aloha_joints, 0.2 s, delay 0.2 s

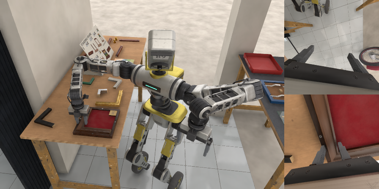R joints 93 71 -98 116 89 -85 16, 382 -312 34, 0 0 -100, -47 88 0, 41. L joints -4 122 21 109 125 -93 27, 343 353 246, 0 0 -100, 0 100 0, 110. Torso joints 362. Base. Camera 946 522 970, -65 -45 -61, -58 82 1
[-0.073, 2.132, 0.371, 1.902, 2.189, -1.624, 0.476, 1.00, 1.626, 1.248, -1.713, 2.020, 1.551, -1.484, 0.277, 0.37, 0.362, 0.000, 0.000, 0.000]

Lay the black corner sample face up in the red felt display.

[-0.072, 2.131, 0.370, 1.902, 2.189, -1.624, 0.476, 1.00, 1.638, 1.249, -1.702, 2.025, 1.561, -1.502, 0.279, 0.37, 0.362, 0.000, 0.000, 0.000]
